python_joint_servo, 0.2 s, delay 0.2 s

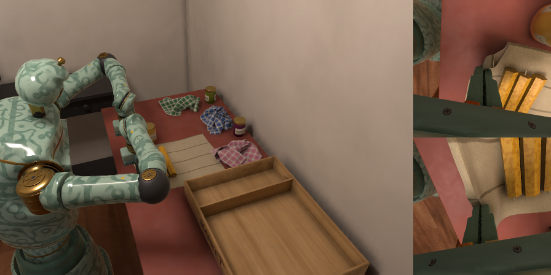R joints 112 29 -90 124 -118 109 -31, 405 -81 59, 1 0 -100, 100 1 1, 2. L joints 119 33 -97 126 131 -100 32, 405 100 60, 0 -1 -100, 100 -1 0, 2. Torso joints 195. Base. Camera 308 -1020 906, 28 75 -60, 93 -36 -1
right.servo_j([1.960, 0.513, -1.571, 2.169, -2.066, 1.900, -0.534])
right.gripper.move(0.002)
left.servo_j([2.079, 0.579, -1.696, 2.201, 2.279, -1.751, 0.561])
left.gripper.move(0.002)
torso.move(0.195)
base.move(0.000, 0.000, 0.000)

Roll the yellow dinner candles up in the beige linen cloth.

right.servo_j([2.006, 0.507, -1.574, 2.062, -2.030, 1.917, -0.643])
right.gripper.move(0.003)
left.servo_j([2.103, 0.569, -1.681, 2.091, 2.341, -1.796, 0.482])
left.gripper.move(0.003)
